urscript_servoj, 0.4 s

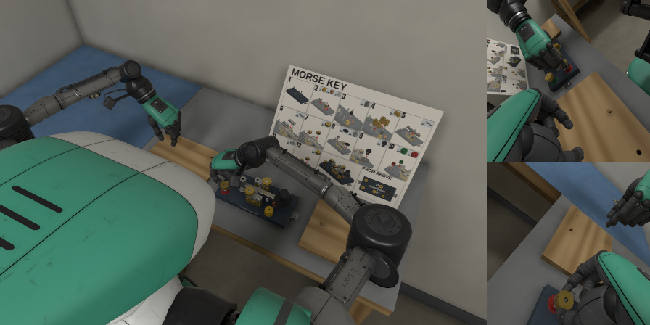R joints 88 22 -97 87 101 -46 -28, 462 87 50, 0 0 -100, 6 100 0, 10, tips 13 29 124, 17 64 125, 6 45 70, -10 41 62, -22 41 56. L joints 86 61 -87 77 123 -79 -83, 502 301 93, 0 0 -100, 6 100 0, 15, tips 15 -25 124, 15 -68 126, 6 -43 74, -10 -40 66, -21 -39 59. Torso joints 282. Base. Camera -45 -220 849, 58 28 -77, 44 -90 1
servoj([1.5346, 0.3827, -1.6953, 1.5240, 1.7569, -0.7995, -0.4886]) # right
rq_move(228) # right
set_thumb([0.013, 0.029, 0.124]) # right
set_index([0.017, 0.064, 0.125]) # right
set_middle([0.006, 0.045, 0.070]) # right
set_ring([-0.010, 0.041, 0.062]) # right
set_little([-0.022, 0.041, 0.056]) # right
servoj([1.5040, 1.0640, -1.5103, 1.3356, 2.1551, -1.3763, -1.4528]) # left
rq_move(214) # left
set_thumb([0.015, -0.025, 0.124]) # left
set_index([0.015, -0.068, 0.126]) # left
set_middle([0.006, -0.043, 0.074]) # left
set_ring([-0.010, -0.040, 0.066]) # left
set_little([-0.021, -0.039, 0.059]) # left
set_torso([0.282])
set_base([0.000, 0.000, 0.0000])

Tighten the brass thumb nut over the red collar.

servoj([1.5356, 0.3827, -1.6955, 1.5251, 1.7563, -0.7996, -0.4864]) # right
rq_move(210) # right
set_thumb([0.017, 0.024, 0.124]) # right
set_index([0.014, 0.069, 0.125]) # right
set_ring([-0.010, 0.041, 0.061]) # right
rq_move(215) # left
set_ring([-0.010, -0.040, 0.065]) # left
